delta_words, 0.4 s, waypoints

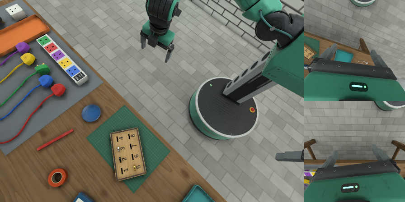R 57 497 413, 0 100 0, 83 0 -55, 110. L 432 384 -36, 0 100 0, 83 0 -55, 110. Camera 660, 8 93 36, 100 -9 0

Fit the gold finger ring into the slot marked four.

R down 3 tipaway 0 L left 1 down 3 tipaway 0
